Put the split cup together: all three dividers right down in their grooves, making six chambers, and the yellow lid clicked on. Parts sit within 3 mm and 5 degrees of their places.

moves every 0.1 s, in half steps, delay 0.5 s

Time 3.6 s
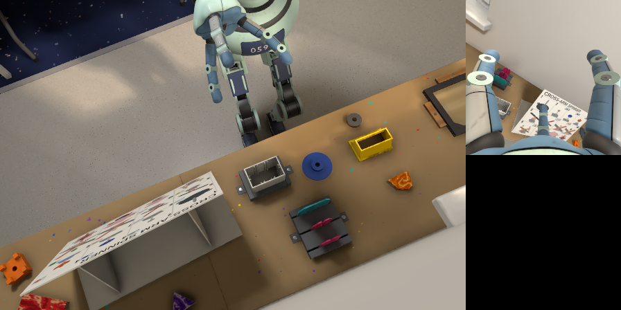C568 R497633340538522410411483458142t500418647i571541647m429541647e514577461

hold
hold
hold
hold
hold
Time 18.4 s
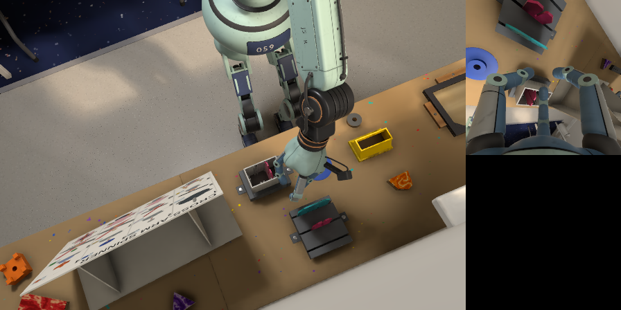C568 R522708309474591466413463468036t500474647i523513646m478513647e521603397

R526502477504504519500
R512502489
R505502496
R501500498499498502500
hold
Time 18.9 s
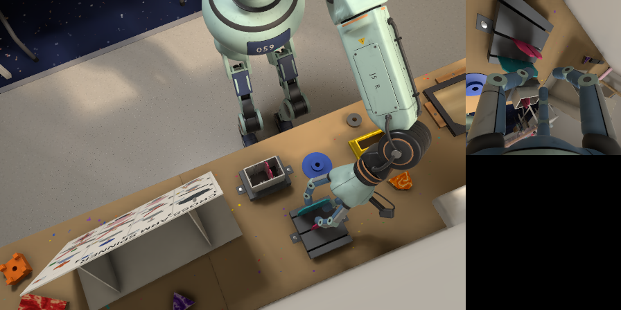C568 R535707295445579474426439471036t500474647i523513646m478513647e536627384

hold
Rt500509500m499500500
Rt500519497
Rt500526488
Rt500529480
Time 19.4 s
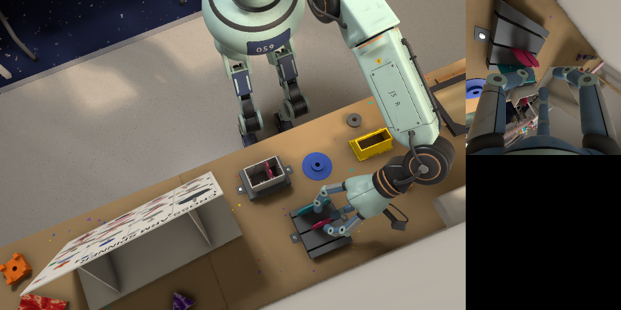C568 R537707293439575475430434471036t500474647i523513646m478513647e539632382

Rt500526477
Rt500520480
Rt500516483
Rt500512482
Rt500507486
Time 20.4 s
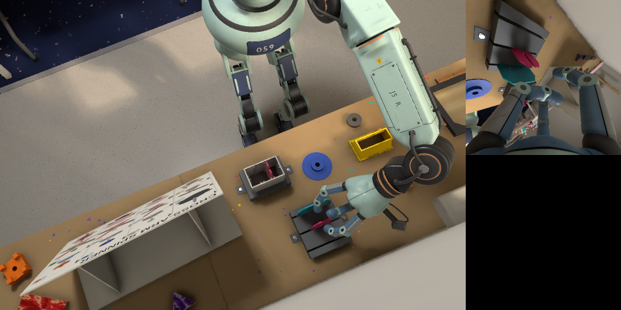C568 R537707293439575475430434471037t500527608i523513646m477513647e539632382

R500538500
R500534500
R500528500
hold
R500504500
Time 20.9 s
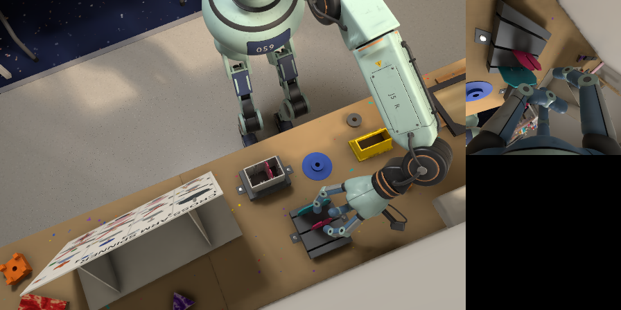C568 R537711293439575475430434471038t500528603i523513646m477513647e539634381

hold
hold
Ri492495502m508496502
hold
Ri492495501m509495501
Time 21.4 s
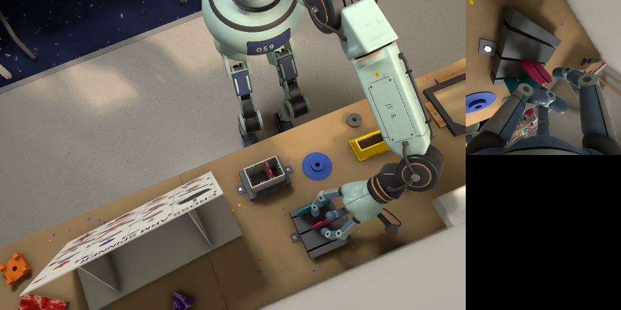C568 R537718293439575475430434471038t500528603i523513646m477513647e540637380

Ri488494498m512493498
Ri489494497m511493497
Rm508495497
hold
Ri495497498m506498497
Ri493497497m509497496
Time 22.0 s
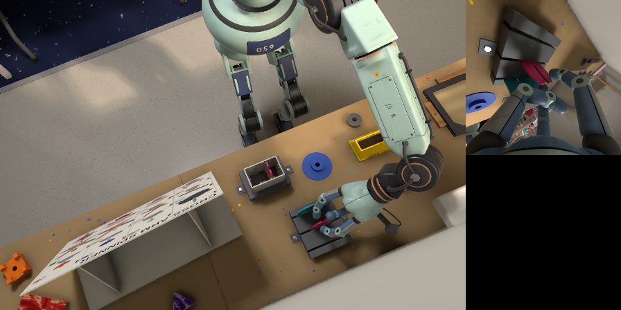C568 R537718293439575475430434471026t500528603i515508648m485509649e540637380

Rt500500498i491497495m511497494
Ri490497494m513497493
Ri488498493m514497492
R500496500i487499492m515498491
R500476500
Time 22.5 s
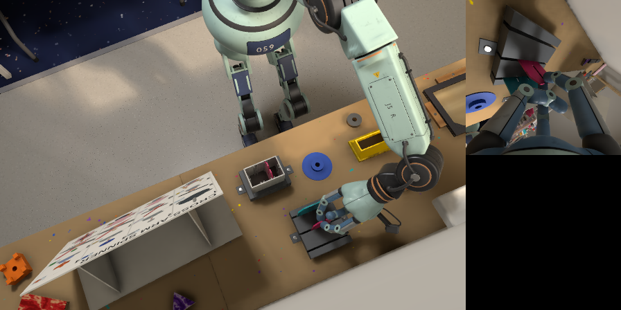C568 R537718293439575475430434471014t500528603i507503646m492504647e540637380

R500454500500496500500
R499450502499484502500
R499454502499472502500
R499458502499464502500
R498460503498462503500
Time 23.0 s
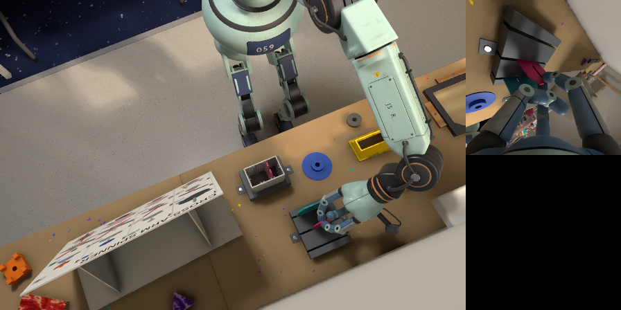C568 R537717293439575475430434471012t500528601i507502645m494502645e539636381

R494460505498464503500
R490460508499464502500
R484462513500464500500
R479466517501464503500
R472474522501464503500
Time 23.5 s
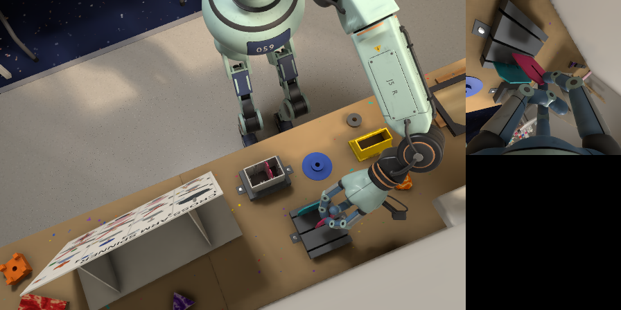C568 R537705293445574462439433458012t500528601i508502645m494502645e536620388

R468480524503464502500
R463488528503462502500
R460494530503464502500
R458498532506464502500
R458502532506464502500
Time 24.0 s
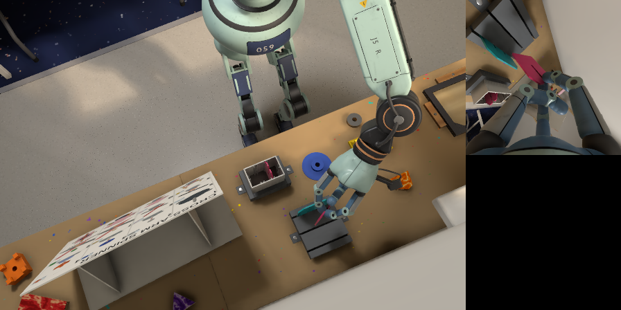C568 R533695296459572444458431441012t500528601i508502645m494502645e527603399

R457504534504464501500
R453504536506464499500
R452504537504464498500
R451504536504464498500
R448506540504464498500
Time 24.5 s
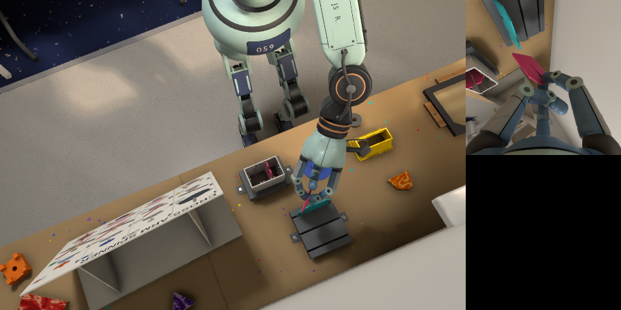C568 R524693304479574436483432428012t500528601i508502645m494502645e517592410

R447506541502464497500
R447506541501466496500
R451506536500468493500
R461504529502474494500
R472504522501482496500
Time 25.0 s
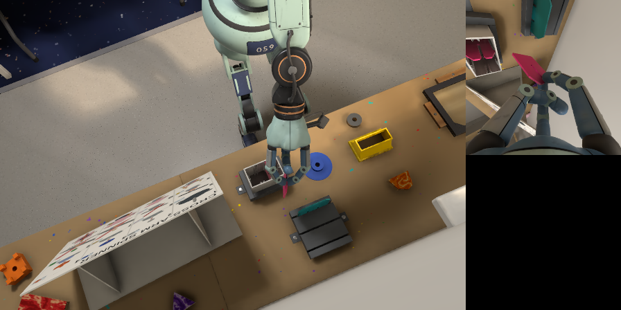C568 R512694313501576435509435424012t500528601i508502645m494502645e508587418

R485502511501490498500
R495502504
R500500500500500500500
hold
hold
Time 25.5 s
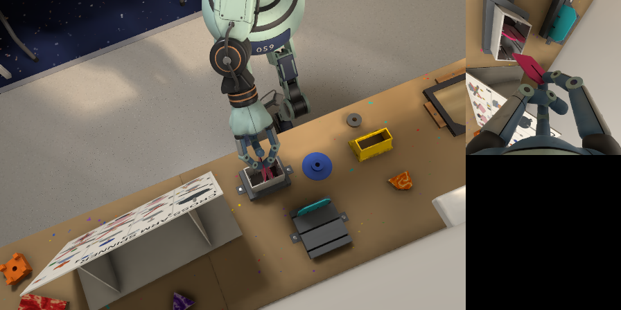C568 R500695323523576439527435429012t500528601i508502645m494502645e501585420

R499514497497496498500
R498528496494494498500
R497532498497496498500
R498530499498498499500
R499532502
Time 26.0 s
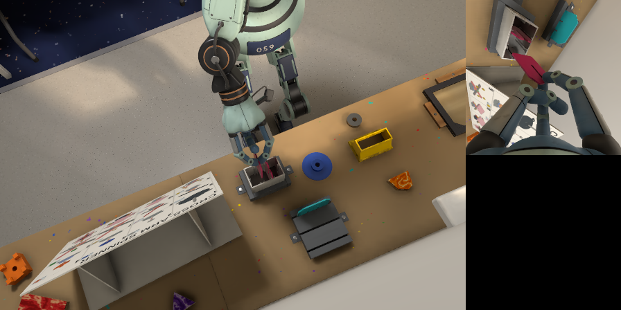C568 R499695324525576439528434430012t500528601i508502645m494502645e501586420

R501534503
R502542501
R500550500
R500550500
R500544500
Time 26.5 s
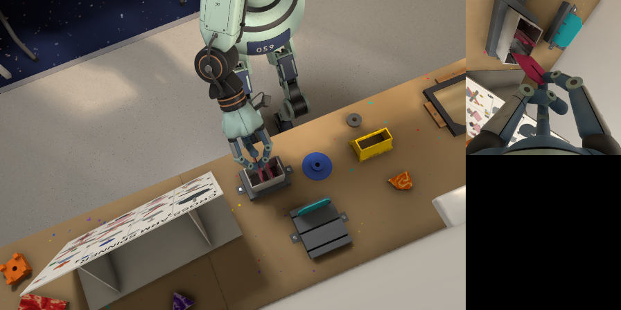C568 R498702324528573438530432433012t500528601i508502645m494502645e498589413

R500536500
R500524500
R500512500
hold
hold
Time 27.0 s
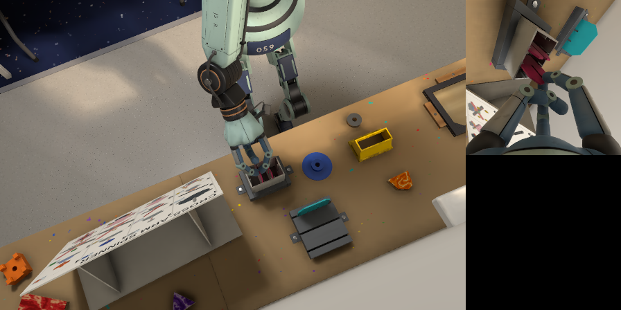C568 R498714324528573438530432433012t500528601i508502645m494502645e496595404

R500500500
Rt500500499i507504500m490505501
Ri508505499m492505499
Ri508505499m492505499
Rt500500501i507504501m490506501
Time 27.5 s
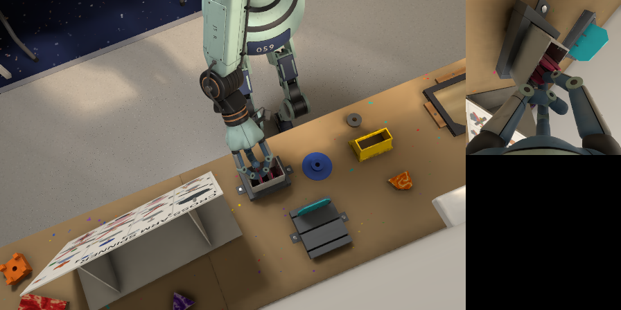C568 R498718324528573438530432433012t500528601i508502645m494502645e496597402

Ri501502502m495504502
Rt500500502i498500502m498502502
Rt500500502i495499502
Ri497499501m501499501
hold
hold
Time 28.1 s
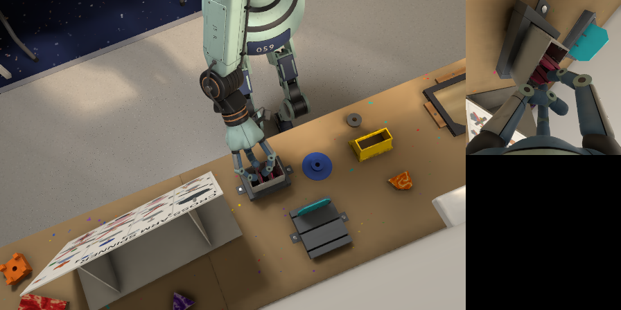C568 R498718324528573438530432433028t500528601i516508645m482509645e496597402

R501478498500502500500i501500500
R504460498500508500500
R509460497499518502500
R516470491496528502500
R520480489496532502500
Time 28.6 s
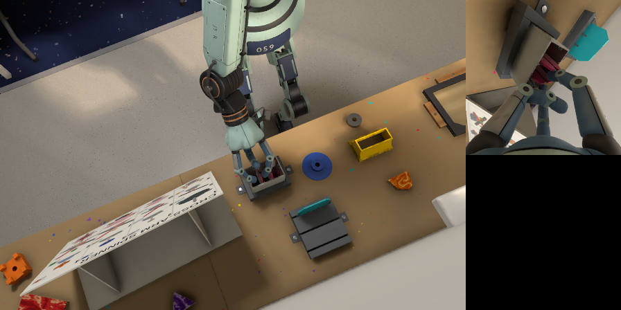C568 R498718324528573438530432433026t500528603i513507647m483509646e496597402

R521488490496530502500
R521494490496526502500
R521496490499524502500
R520498489499524502500
R518500491497522501500
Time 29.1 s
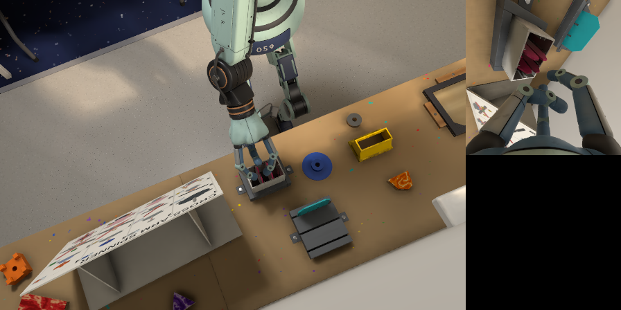C568 R501710322515572433517431430026t500528603i514507647m483509647e502591409

R517500490497522501500
R518500488496524502500
R520500489496524502500
R521500488496526502500
R522498486496528502500
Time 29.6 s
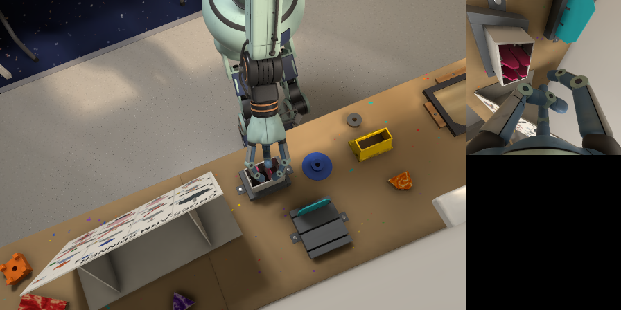C568 R506709319500571430504430429026t500528603i514507647m483509647e508591410

R525500485497530501500
R529500483496534502500
R530500484496536502500
R531500483496538502500
R530500482496538502500
